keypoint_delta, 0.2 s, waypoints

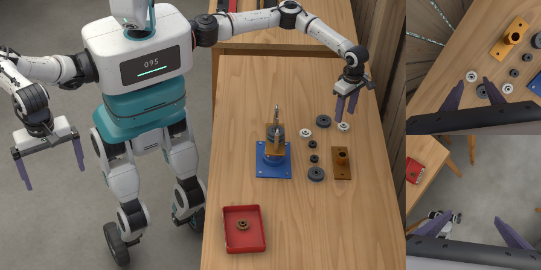R -404 1108 983, 0 100 0, -89 0 -45, 128. L 476 1412 1522, -1 100 0, -76 0 -65, 58. Camera 2301, -2 70 71, 100 2 0

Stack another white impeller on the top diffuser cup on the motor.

R500500500500500498499500502 L505512502503501502503499501
